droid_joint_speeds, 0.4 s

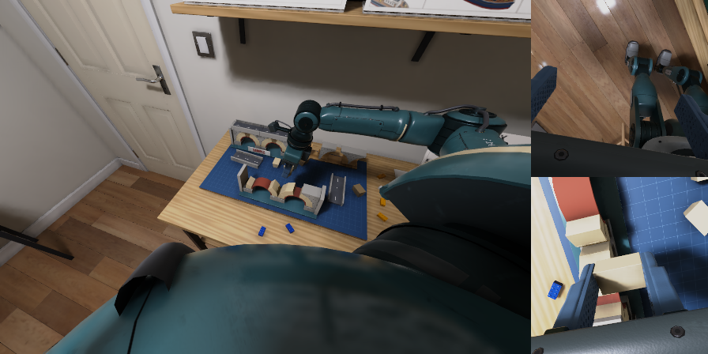R joints 61 65 -73 112 75 -77 2, 428 -281 963, 11 11 -99, 69 -72 0, 39. L joints 147 75 -121 130 -64 101 -127, 300 301 1193, 0 0 -100, 0 -100 0, 110. Torso joints 485. Base. Head -26 50. Camera 98 -34 1409, 57 -28 -77, -44 -90 0

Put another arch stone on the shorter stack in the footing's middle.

[-0.12, -0.30, -0.05, -0.03, -0.28, 0.16, 0.27, 0.67, 0.00, 0.00, 0.00, 0.00, 0.00, 0.00, 0.00, 0.00, 0.000, 0.000, 0.000, 0.000, 0.00, 0.00]
